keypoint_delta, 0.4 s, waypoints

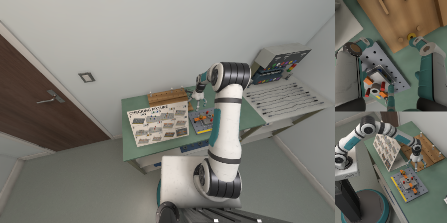R 242 750 631, 0 100 -1, 95 0 31, 133, tips 0 -74 147, 71 -23 147, 44 60 147, -44 61 147, -71 -23 147. Base. Camera 861, 0 81 59, 100 0 0

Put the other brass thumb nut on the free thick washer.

R488513526566500451433501551t500509500i484505500m489486500r511486500l517506500
